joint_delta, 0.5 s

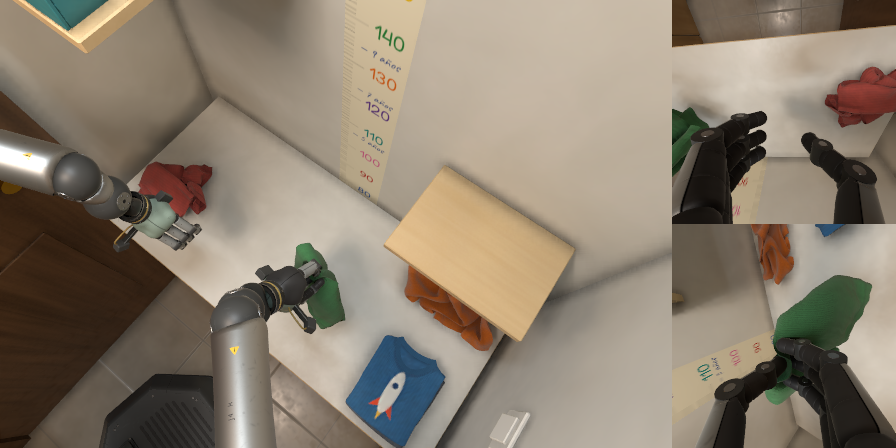R joints 85 18 -106 82 -50 -37 -33, 705 -48 296, 65 2 -76, -76 0 -65, 1, tips 0 -6 143, 23 1 144, 0 13 148, -23 4 145. L joints 102 42 -127 103 -51 -9 59, 566 246 265, 25 -4 -97, -1 100 -4, 40, tips 0 29 145, 23 -28 147, 0 -28 146, -23 -28 147. Torso joints 936. Base. Camera 586 -237 1176, 25 25 -94, 73 -68 1

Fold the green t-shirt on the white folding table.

R501499499502496494503499t500509496i500500500m500489495r500497498 L501502500503500499501501t500500500i500500500m500500500r500500500 B590486547
